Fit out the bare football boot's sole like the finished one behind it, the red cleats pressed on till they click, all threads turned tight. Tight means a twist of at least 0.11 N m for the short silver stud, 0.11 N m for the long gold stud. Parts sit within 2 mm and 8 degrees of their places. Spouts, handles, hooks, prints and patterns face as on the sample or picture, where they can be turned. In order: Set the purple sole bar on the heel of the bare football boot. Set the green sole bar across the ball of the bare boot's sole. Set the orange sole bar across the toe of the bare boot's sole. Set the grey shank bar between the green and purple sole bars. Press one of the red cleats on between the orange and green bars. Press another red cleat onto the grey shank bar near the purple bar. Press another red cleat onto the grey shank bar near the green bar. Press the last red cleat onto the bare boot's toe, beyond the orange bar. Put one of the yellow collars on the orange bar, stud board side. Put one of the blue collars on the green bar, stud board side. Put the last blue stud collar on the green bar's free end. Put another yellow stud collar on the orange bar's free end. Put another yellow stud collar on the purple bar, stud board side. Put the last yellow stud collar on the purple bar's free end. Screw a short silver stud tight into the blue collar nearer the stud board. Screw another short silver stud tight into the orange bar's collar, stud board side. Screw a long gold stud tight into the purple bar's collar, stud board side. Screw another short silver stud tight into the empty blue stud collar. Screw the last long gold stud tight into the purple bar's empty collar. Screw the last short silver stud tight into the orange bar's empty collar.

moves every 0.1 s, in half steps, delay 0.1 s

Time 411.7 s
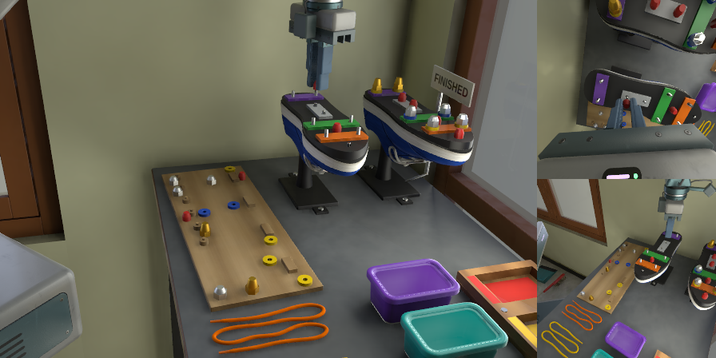C527 R521567472500600501559500419012e459483414

R499510499
R497510497
R497512497
R499510499
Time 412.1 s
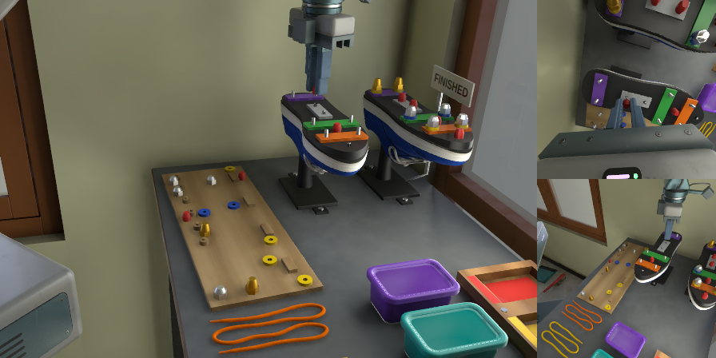C527 R520569472500600501559500419012e459483414

R500512500
R500512500
R500512500
R500510500
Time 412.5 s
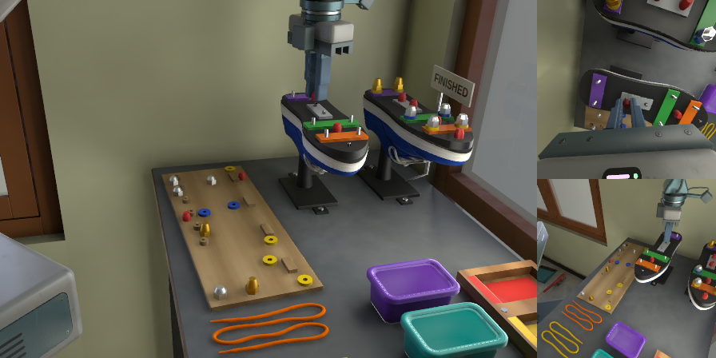C527 R520572472500600501559500419012e459483414

R500510500
R500510500
R500510500
hold
